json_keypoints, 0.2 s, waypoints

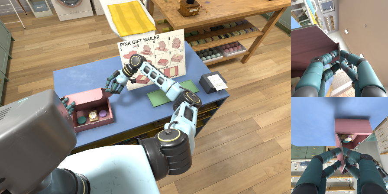R 523 -127 953, -1 76 -65, -100 -1 1, 0, tips 19 -3 129, 19 11 129, -19 13 128, -19 -1 128. L 490 67 978, 58 -77 27, -42 0 91, 0, tips 19 7 131, 19 -8 132, -19 -5 130, -19 10 131. Base. Camera -8 -121 1627, 52 -21 -83, -35 -94 2
{"right": {"points": [524.8, -218.9, 1030.7, 533.2, -127.3, 953.0, 513.2, -127.4, 953.2], "thumb": [18.5, -2.5, 128.6], "index": [18.6, 10.7, 129.0], "middle": [-18.6, 12.6, 128.4], "ring": [-18.6, -1.0, 128.2]}, "left": {"points": [420.1, 159.4, 946.0, 485.8, 67.4, 987.4, 494.2, 67.4, 969.3], "thumb": [18.9, 7.2, 130.7], "index": [18.6, -7.8, 132.3], "middle": [-18.6, -5.2, 130.0], "ring": [-18.6, 10.0, 131.3]}, "base": [0.0, 0.0, 0.000]}

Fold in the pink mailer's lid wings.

{"right": {"points": [524.7, -218.5, 1030.8, 532.9, -126.8, 953.1, 512.9, -126.9, 953.5], "thumb": [18.5, 12.2, 119.9], "index": [18.6, -13.1, 115.1], "middle": [-18.6, -9.1, 116.7], "ring": [-18.6, 19.1, 114.1]}, "left": {"points": [408.2, 157.9, 990.3, 485.5, 66.6, 1006.4, 486.4, 66.5, 980.6], "thumb": [18.9, 11.2, 130.7], "index": [18.6, -12.8, 132.3], "middle": [-18.6, -10.2, 130.0], "ring": [-18.6, 15.0, 131.3]}, "base": [0.0, 0.1, 0.000]}
